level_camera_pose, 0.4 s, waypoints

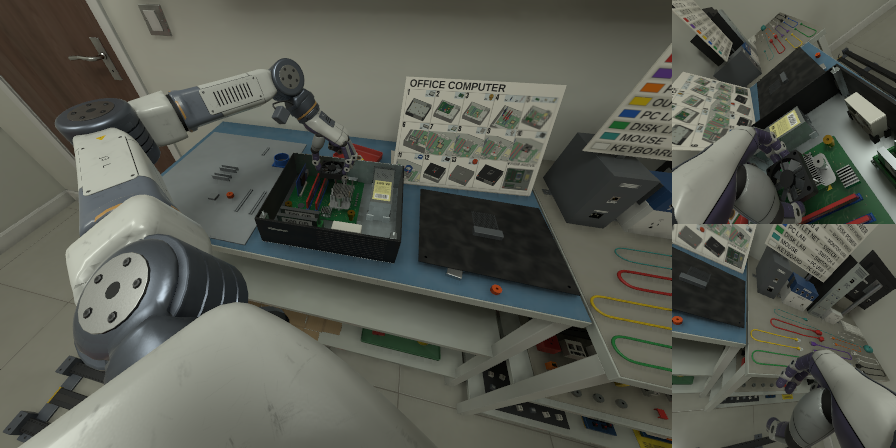R 453 320 -6, 0 100 0, 71 0 70, 37, tips 15 20 124, 24 73 125, 6 73 125, -10 40 66, -22 39 60. L -10 380 542, 0 100 0, -99 0 14, 54, tips 15 -12 124, 24 -80 125, 7 -81 125, -10 -43 56, -22 -42 50. Base. Head 45 48. Camera 506, 0 74 67, 100 0 0
R613580248500600500571500570037t500500500i500500500m500500500r500500500l500500500 L498595386500600500401500514054t500500500i500500500m500500500r500500500l500500500 B500500500 E500500

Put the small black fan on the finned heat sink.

Rr500500499 L505604386501600500402501519039t501489499i499507499m500505499 E499500
